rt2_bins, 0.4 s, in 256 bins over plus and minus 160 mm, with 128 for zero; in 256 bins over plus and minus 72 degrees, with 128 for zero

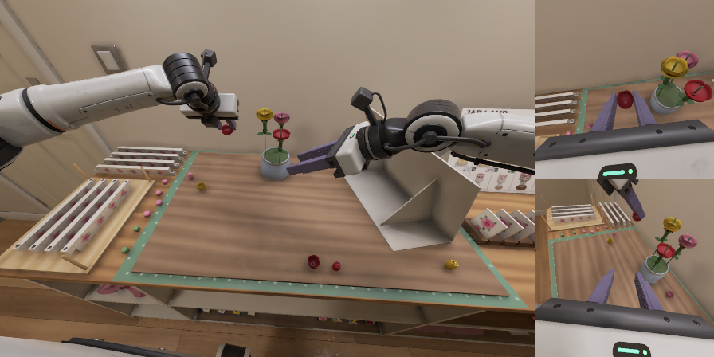R 518 -11 230, 35 69 -64, 90 -44 2, 47. L 657 223 247, 70 7 -71, 10 -100 0, 36. Base. Camera 151 12 521, 71 11 -69, 15 -99 0

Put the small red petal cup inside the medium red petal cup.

0 61 114 107 124 130 148 161 107 75 168 128 128 130 194 128 128 128
